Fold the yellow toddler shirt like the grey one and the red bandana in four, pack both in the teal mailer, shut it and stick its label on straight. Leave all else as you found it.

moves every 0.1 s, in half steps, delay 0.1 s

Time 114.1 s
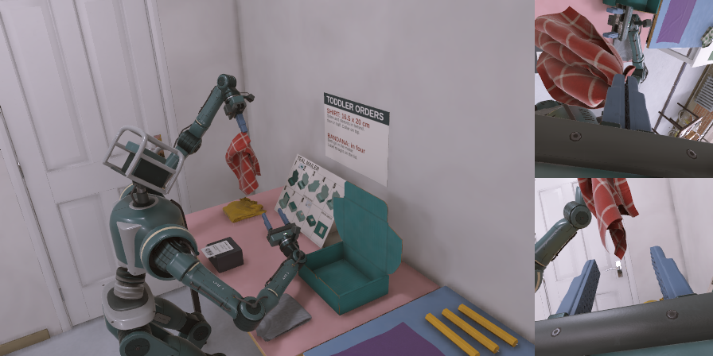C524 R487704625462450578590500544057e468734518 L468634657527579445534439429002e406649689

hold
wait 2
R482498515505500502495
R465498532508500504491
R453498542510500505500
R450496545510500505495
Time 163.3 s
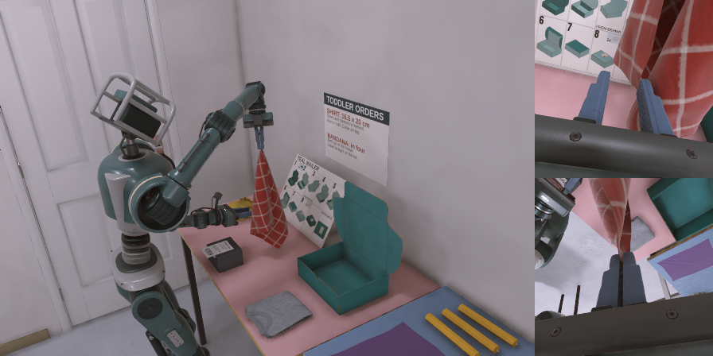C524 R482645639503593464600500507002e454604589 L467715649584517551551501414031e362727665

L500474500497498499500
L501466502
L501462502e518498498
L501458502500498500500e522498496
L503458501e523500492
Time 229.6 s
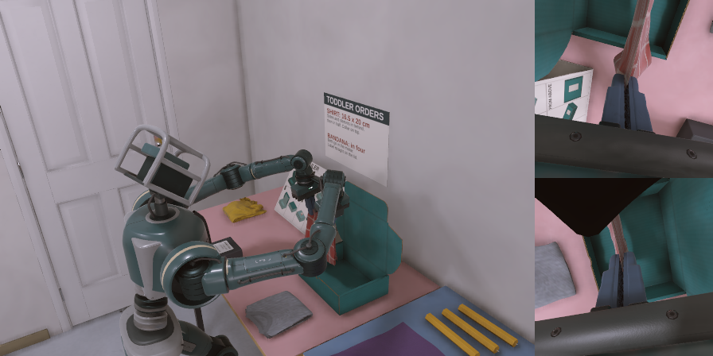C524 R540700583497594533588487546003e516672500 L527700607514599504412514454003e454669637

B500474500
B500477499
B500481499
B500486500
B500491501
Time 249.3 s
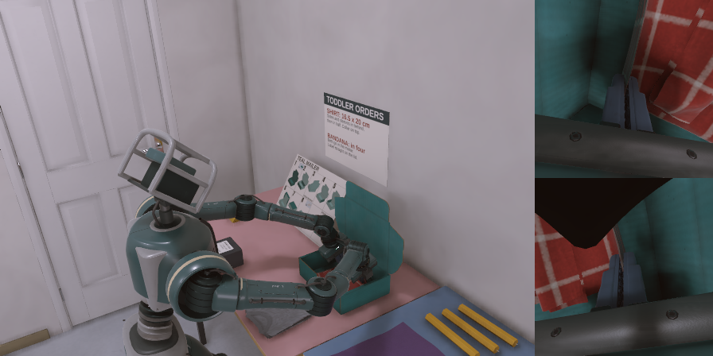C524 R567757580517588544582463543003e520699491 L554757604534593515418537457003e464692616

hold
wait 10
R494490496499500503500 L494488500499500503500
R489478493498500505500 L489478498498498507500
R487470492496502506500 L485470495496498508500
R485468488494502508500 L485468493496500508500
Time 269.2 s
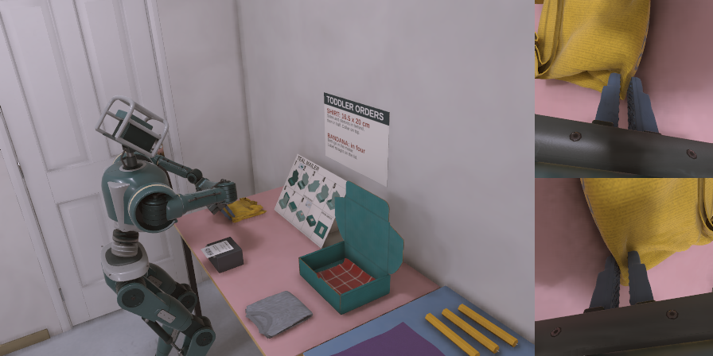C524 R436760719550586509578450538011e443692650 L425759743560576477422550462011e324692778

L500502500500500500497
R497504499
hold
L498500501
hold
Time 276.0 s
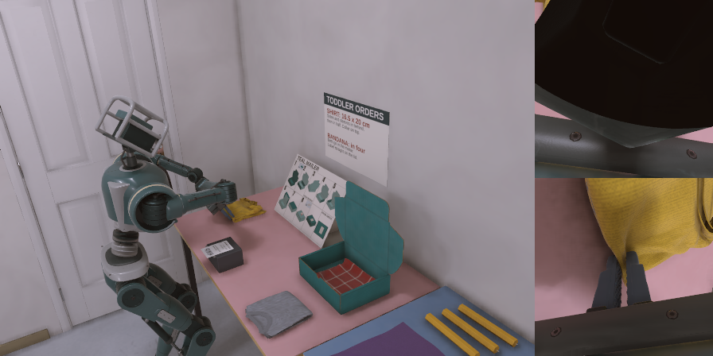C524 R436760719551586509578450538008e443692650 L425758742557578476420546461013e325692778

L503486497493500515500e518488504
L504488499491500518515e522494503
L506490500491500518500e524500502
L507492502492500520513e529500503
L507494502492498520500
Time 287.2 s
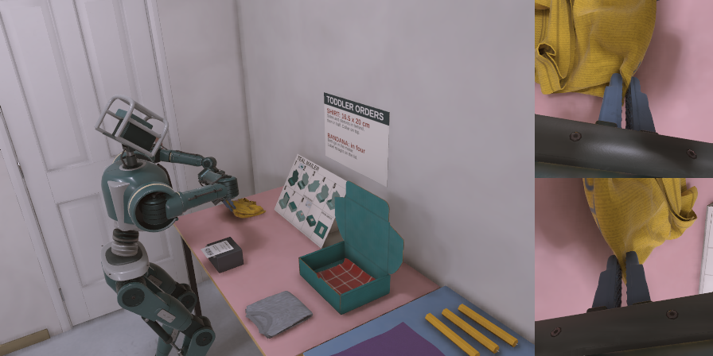C524 R439748720546588509580454539008e445686649 L430750742534586463411516457007e338692778

R515456505498500507500 L512456504498500501500
R515454505497500510500 L512456504497500503500
R515454505497500510500 L512454504498500505500
R515454505496500508500 L514454504498500505500
R516454503494500508500 L514456504496500506500
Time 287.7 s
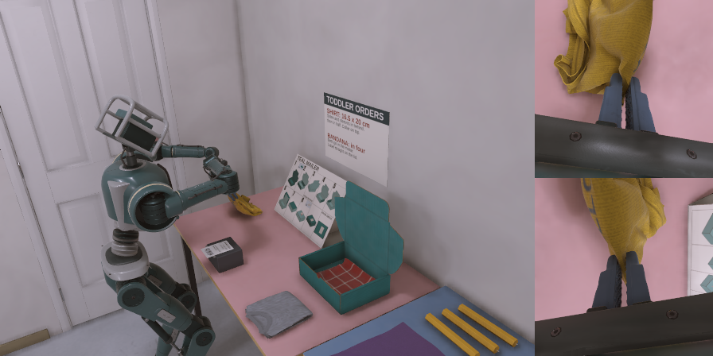C524 R443734722539592506583462540008e446678648 L434737743531586460411512457007e342688779

R516454503495500510500 L516456503496500508500e525480500
R516454503497500510500 L516458503496500508500
R518456502497500510500 L515458501496500506500
R518458502494500508500 L515460501498500505500
R516460503494500508500 L515460501498500507500
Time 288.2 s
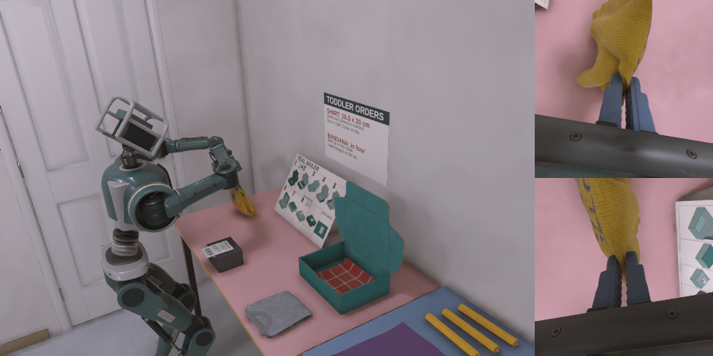C524 R448722722530595501586472542008e446673648 L438725744526587458410505456007e349684778

R514462504496500508500 L515462499498500505500
R515466501496500508500 L513466502498500505500
R515468501498498505500 L513470502498500505500
R513472502498498505500 L511474500498500505500
R506484500 L506484500
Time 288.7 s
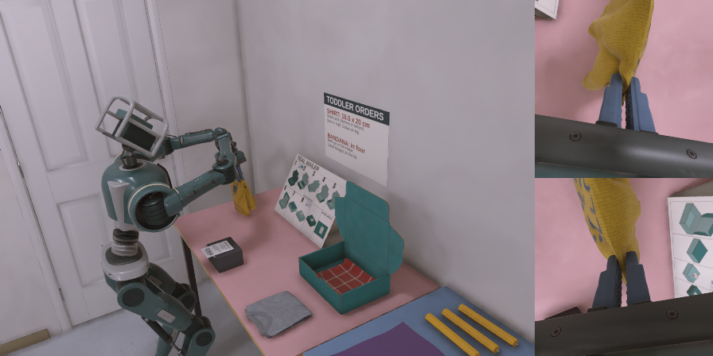C524 R452712723524597499588479543008e444668649 L442716744521587456410499456007e356681777

hold
hold
hold
hold
hold
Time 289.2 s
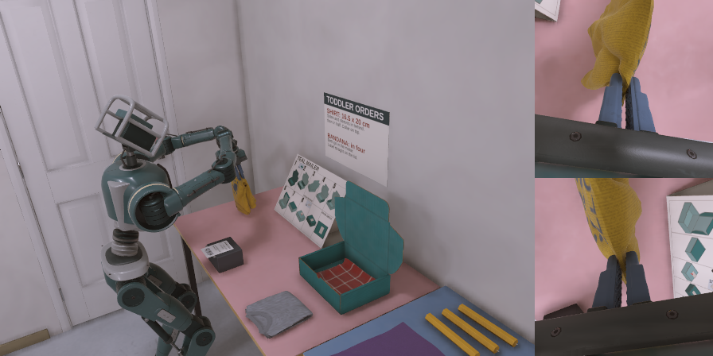C524 R452712723524597498588479543008e444668649 L442715744521587455410499456007e356681777

hold
hold
hold
hold
hold
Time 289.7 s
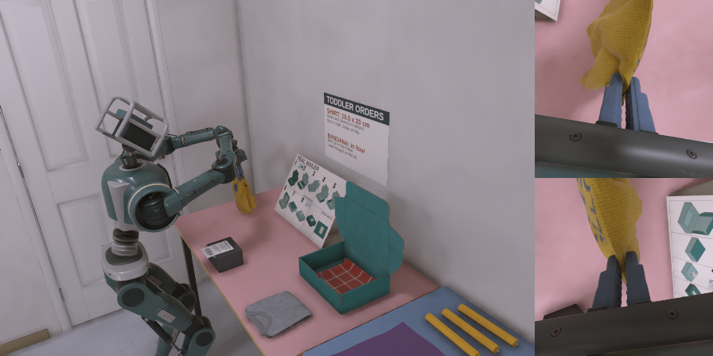C524 R452712723524597498588479543008e444668649 L442715744521587455410499456007e356681777

hold
hold
hold
hold
hold
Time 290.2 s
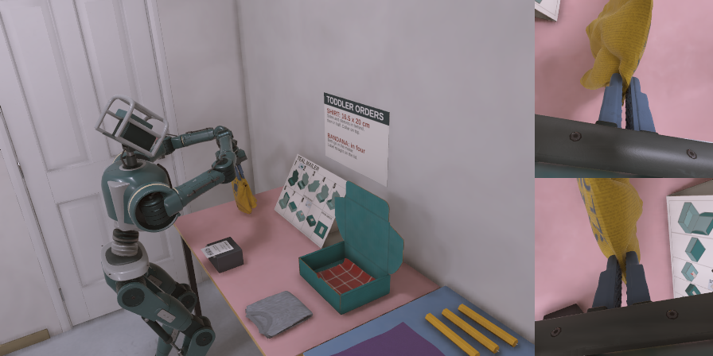C524 R452712723524597498588479543008e444668649 L442715744521587455410499456007e356681777

hold
hold
hold
hold
hold
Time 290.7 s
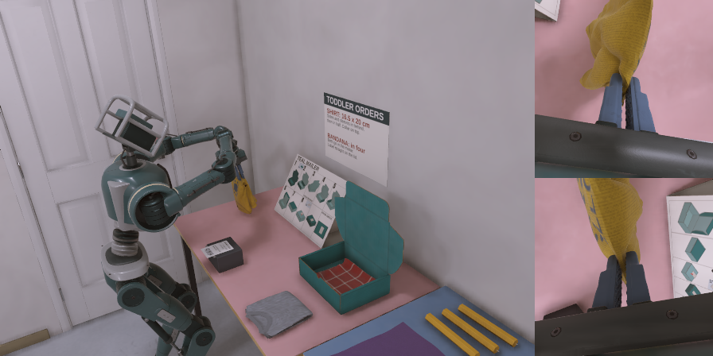C524 R452712723524597498588479543008e444668649 L442715744521587455410499456007e356681777

hold
hold
R509492495499494503500 L503490490498494501500
R517482488497488503500 L506480481498486501500
R522478484497486503500 L508476476499484503500
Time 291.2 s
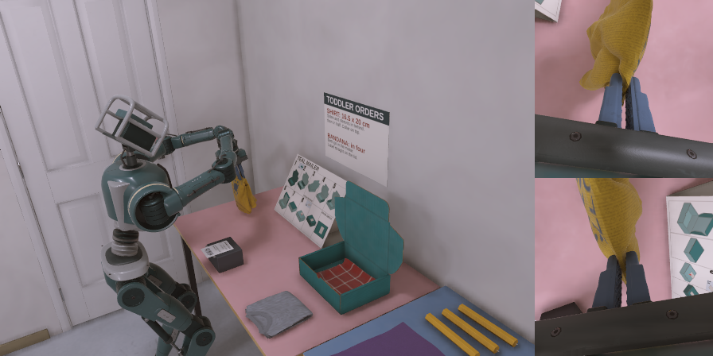C524 R453711722523597498587480546007e444668649 L442714743522587455412499453007e356681777

R522478484498484505500 L510476475497482503500
R522478484498482505500 L512476473497482503500
R523478481497482503500 L511476471497480503500
R524478479497482503500 L512476468496480501500e509482497
R524478479497480503500 L514476467496480501500
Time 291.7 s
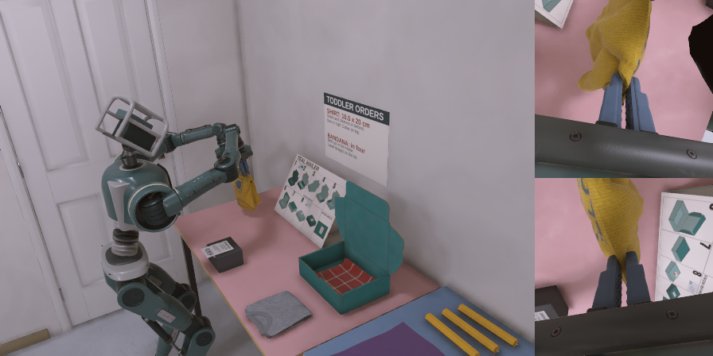C524 R460705717520598499579485560007e447665645 L445707735528586458421495438007e358678776

R526478478495480504500 L513478466497478503500
R526480478496480506500 L515478465497478503500
R527482475496478506500 L518480462497478503500
R527484475495478504500 L519484459496476501500
R529486475497478503500 L519486457496476501500
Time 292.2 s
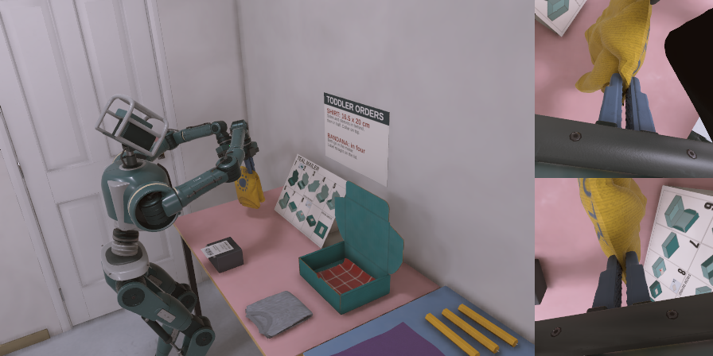C524 R468699710515599499564491576007e451662639 L450701724535586463438491422007e364673774

R529486473497476503500 L521486457494476502500
R530488470494476502500 L524486453494474502500e527482486
R530488472494476502500 L523488451494474502500e530480483
R530488472494476502500e506486481 L522488450494474502500e531480479
R530490470494476502500e505484479 L524490449492474503500e536480477
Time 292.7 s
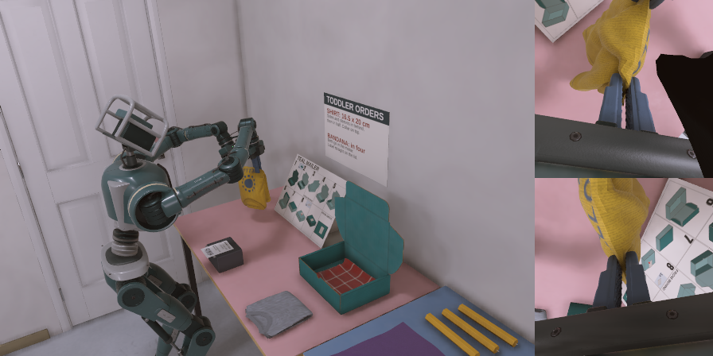C524 R475696704513599498548496588007e453661634 L456698713541585467456487411006e370670771

R532490470494476500500 L526490446492474503500
R532492470494476502500 L527492446494474502500
R531492468494476502500 L529492445494474502500
R530492466494476502500 L527492446494474502500
R530492466494476502500 L527494444494474502500
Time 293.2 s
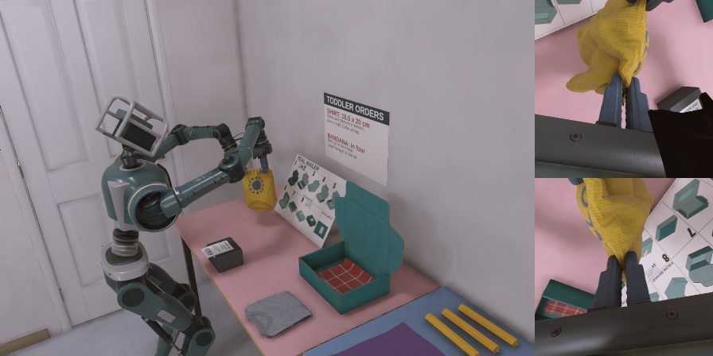C524 R485693694512599495524502597007e455658628 L464695696547585474482480404006e383664761

R532494463494476502500 L527494444494474500500
R531494461494476502500 L527494444494476500500e538480457
R531494461494476500500 L529496445494478500500e535480456
R529496462493476498500 L529496445493480498500e535484454
R529498462493476498500e505486471 L529496445493480498500e533490450
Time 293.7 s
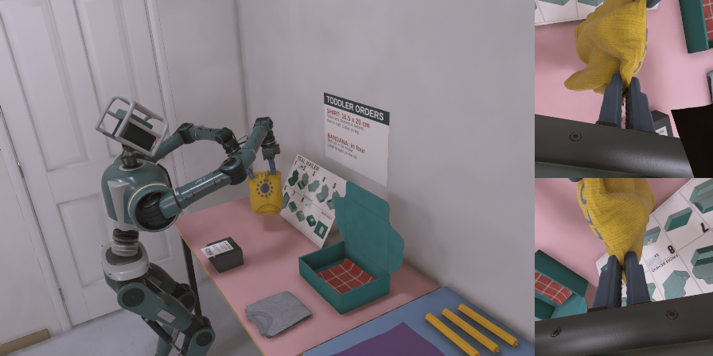C524 R493692684512599492501507600007e457658622 L471694681551583480503474403006e394659749

R528496460493478498500 L529496445493480498500e531488451
R528496458493478498500 L527496446493480498500
R528498458493478498500 L528496448493480498500
R528498460493480498500 L531498449493480498500
R528496460493480498500 L531498449495482498500
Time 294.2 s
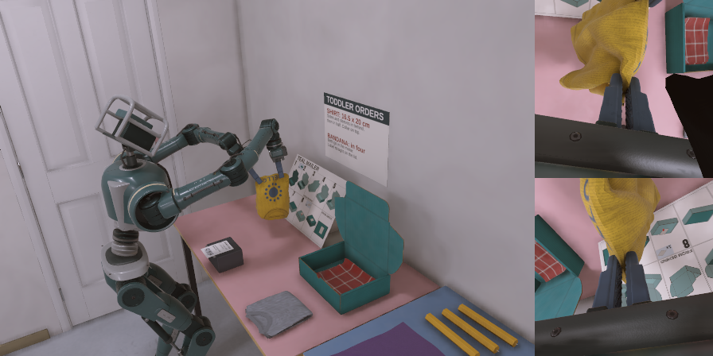C524 R500691674516598489482513598007e458656616 L478693667555582484519469407006e401657737

R528498458494480500500 L527498450495482498500
R526498459494482500500 L528496452495482498500
R525498462495482498500 L526498455493484498500
R523498464495482498500 L526498455495484498500e513494440
R523498464495484498500 L525498457496484499500
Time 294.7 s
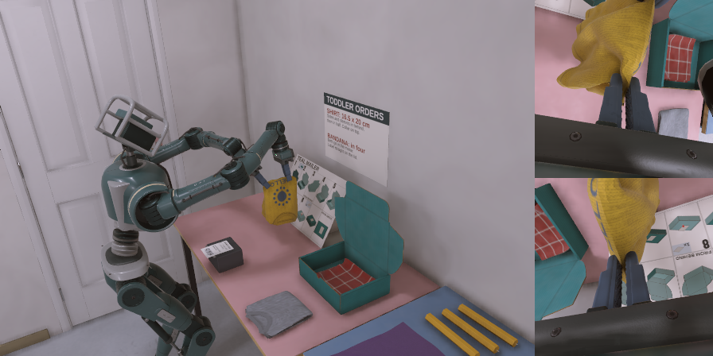C524 R508690662519597487464519591007e460656607 L487693653559580490535463414006e408656718

R521498465496484499500 L523498458496486499500
R519500470496486499500 L521500465495488498500
R510500481496492499500 L512500479
hold
hold
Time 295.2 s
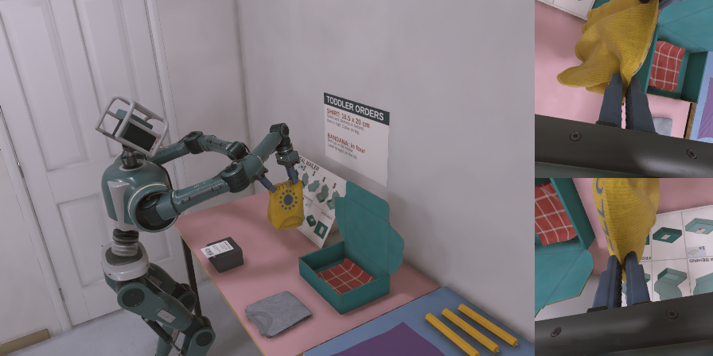C524 R512690655521597486455523587007e460656603 L491693645560579493542461418006e410656707

hold
L502500499
hold
hold
hold
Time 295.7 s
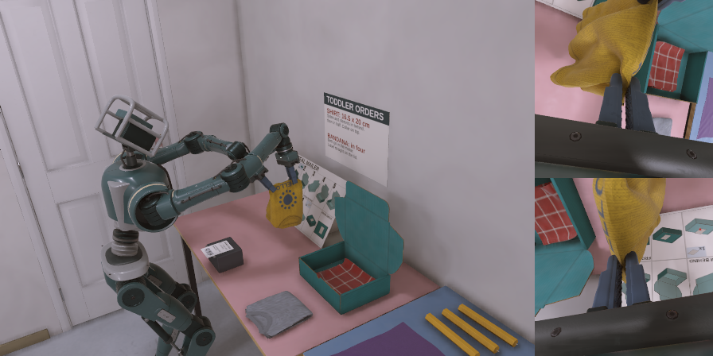C524 R512690656521597485455523587007e460656603 L491692645561579493542460418006e410656707

hold
hold
hold
hold
hold
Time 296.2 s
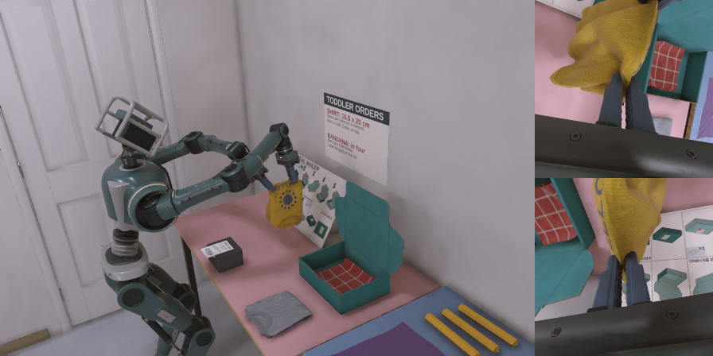C524 R512690656521597485455523587007e460656603 L491692645561579493542460418006e410656707

hold
hold
hold
hold
hold
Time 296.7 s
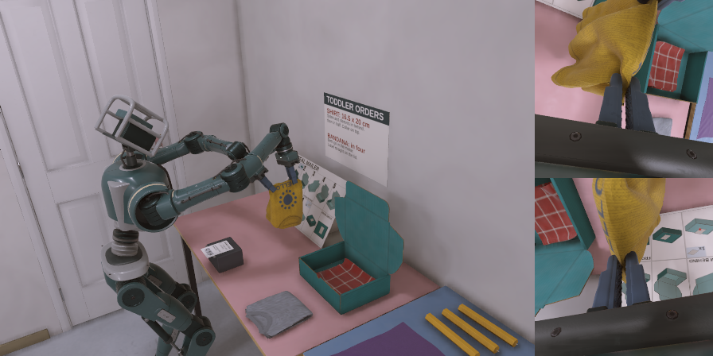C524 R512690656521597485455523587007e460656603 L491692645561579493542460418006e410656707

hold
hold
hold
B500499500
B500497500
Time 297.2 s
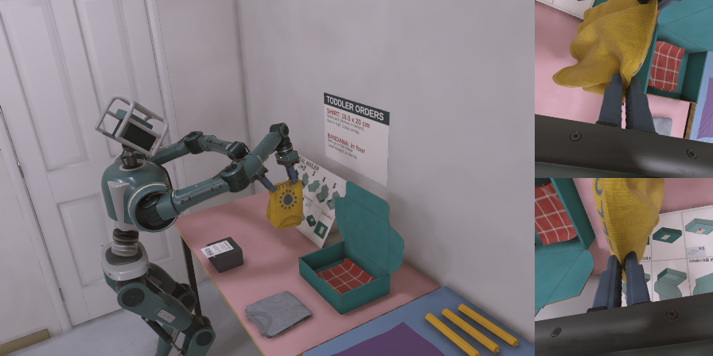C524 R512690656521597485455523587007e460656603 L491692645561579493542460418006e410656707

B501495500
B501492500
B501488500
B501485500
L499500498501498502500 B502483500
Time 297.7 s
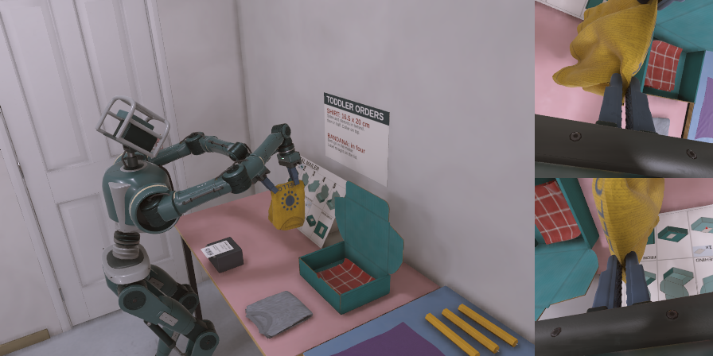C524 R515690651521597485455523587007e463656599 L494692640561579493542460418006e412656703

B502481500
L500500500500500500500 B502478500
B502476500
B502474500
B503472500
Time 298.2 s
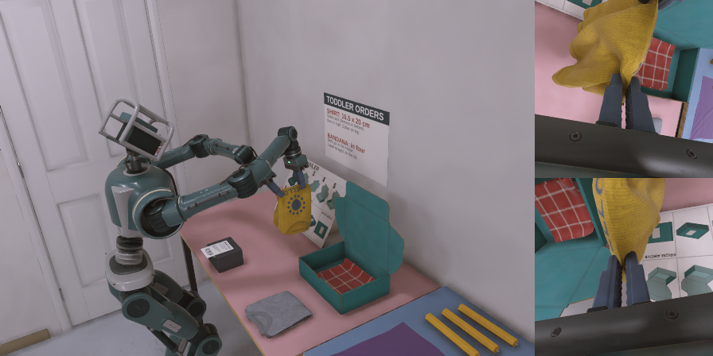C524 R520690642521597485455523587007e468656591 L499692631560580493542461418006e417656694

B503469500
B503467500
B503466500
B503465500
B504464500
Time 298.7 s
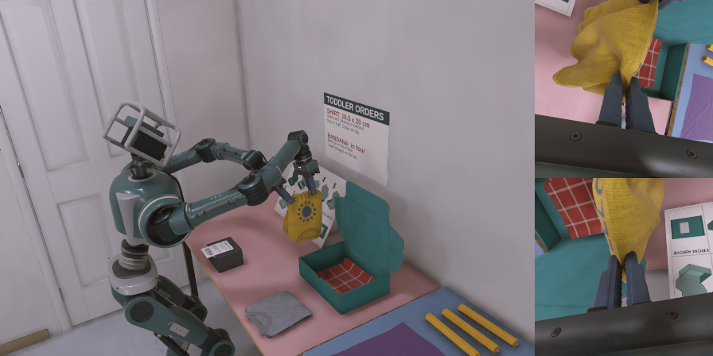C524 R530690627521597485455523587007e477656576 L509692616560580493542461418006e426656680

B504463500
B504462500
B503461500
B503461499
B504461499
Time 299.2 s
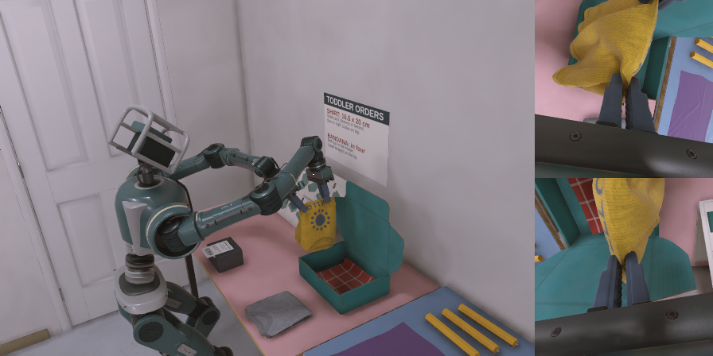C524 R542690607521597485456523587007e490656554 L521692596560580493542461418006e439656658

B504461500
B504461500
R500500500 L500500500 B503462500
B503462500
B504463500
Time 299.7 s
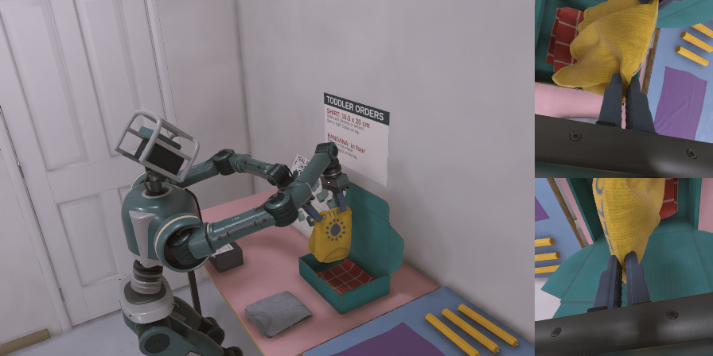C524 R553690588521597485456523587007e501656536 L532692578560580493542461418006e451656640

B504464500
B503466500
B503468500
B503469500
B503471500
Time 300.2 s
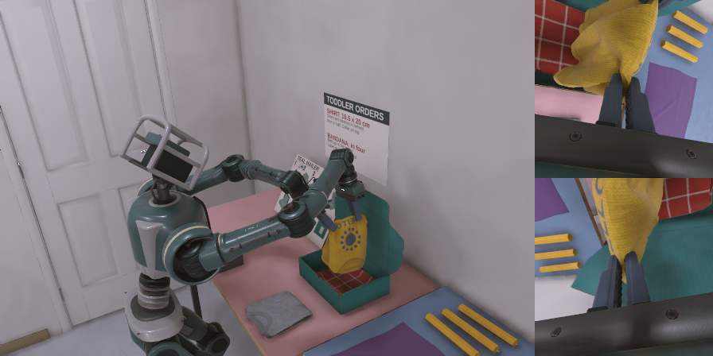C524 R562690574521597485456523587007e509656523 L541692563560580493542461418006e459656627

B502473500
B502475500
B502477500
B502480500
B502482500
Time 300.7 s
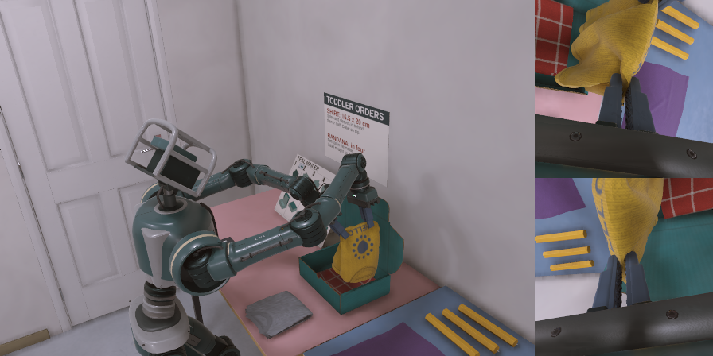C524 R570690561521597485456523587007e517656509 L549693550560580493542461418006e467656612

B502485500
B501488500
B501491500
B501493500
B500496500
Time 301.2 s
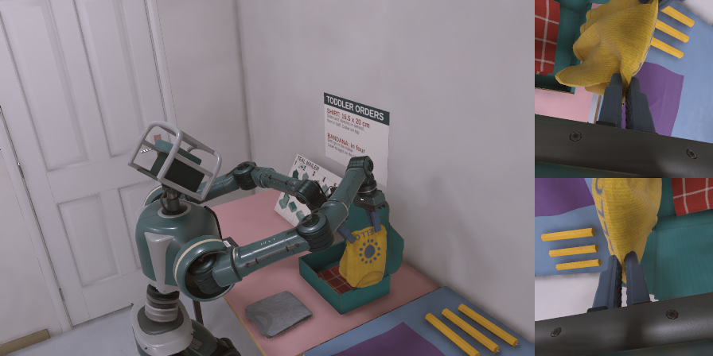C524 R573690556521597485456523587007e521656503 L552693545560580493542461418006e471656607

hold
hold
hold
hold
hold
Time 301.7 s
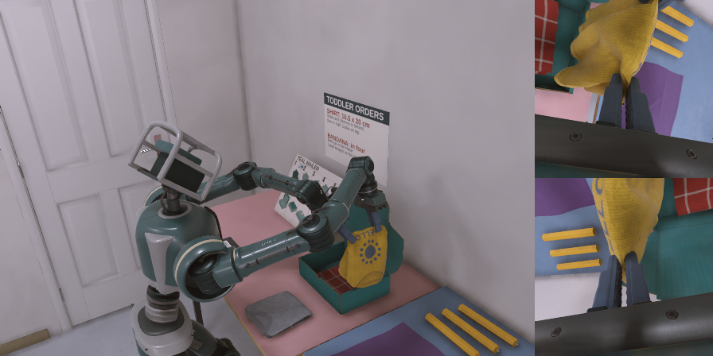C524 R573690556521597485456523587007e521656503 L552693545560580493542461418006e471656607

hold
hold
hold
hold
hold
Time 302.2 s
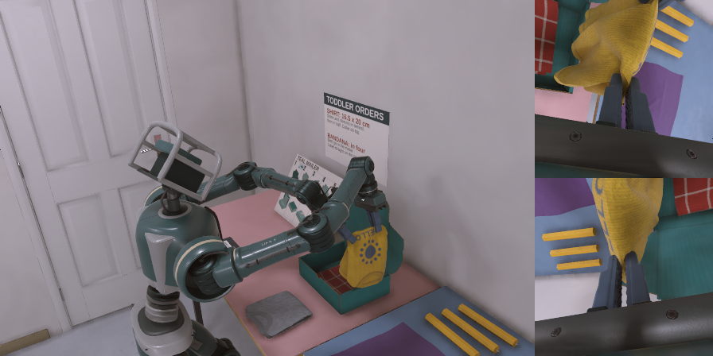C524 R573690555521597485456523587007e521656503 L552693545560580493542461418006e471656607

hold
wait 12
R506500494495500498500 L507502491495500498500
R514502485492500494500 L516506484492500496500
R517504481490500495500 L519510481492500494500
R519506481487500494500 L520510478489500493500
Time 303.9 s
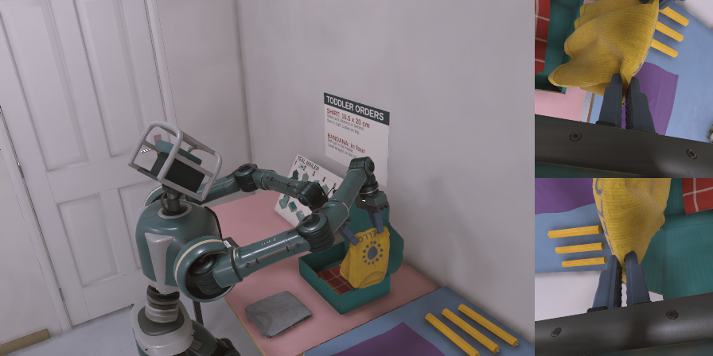C524 R575691553523595481456527586007e521656503 L554693543562578490541457420006e471658606

R517510483487498494500 L519514481487500494500
R517512483487498494500 L519516481487500494500
R515516482487500492500 L517520483487500494500
R514518485484500491500 L514522485487500494500
R511520488484500491500 L509524490487500494500
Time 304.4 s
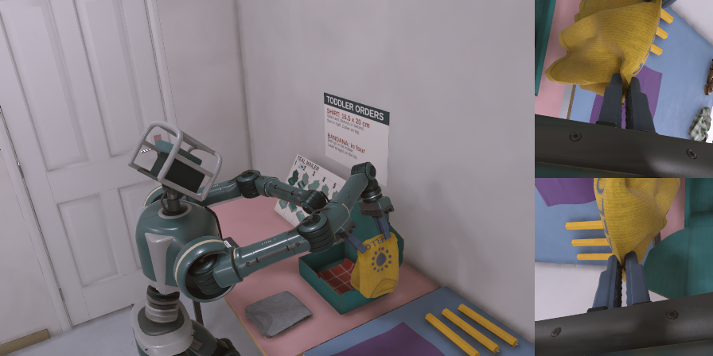C524 R580695548530590468458542581007e521657504 L560699537566572480538445426006e473664604

R508524493485500493500 L505526496487500492500
R505528496485500493500 L502534499487500494500
R504534499487500492500 L500542500490500495500e501520521
R500542500487500494500 L500550500490500495500
R498552501488500496500 L499550503490500495500
